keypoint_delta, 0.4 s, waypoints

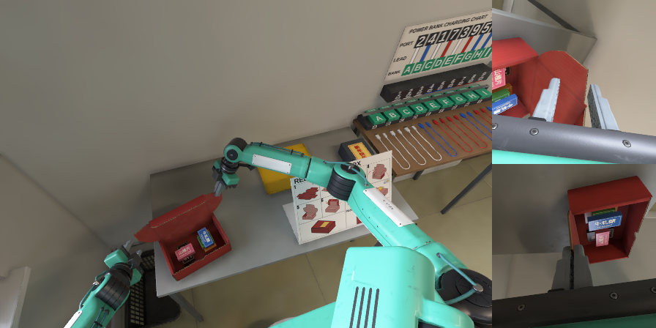R -159 874 565, -42 87 -26, 50 -2 -86, 2. L -419 851 338, -14 59 80, -44 -76 48, 36. Base. Camera 1872, -4 78 62, 100 5 0

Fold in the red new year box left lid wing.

R500501500503500496498500503 L458472517534548480548530455 B500500500
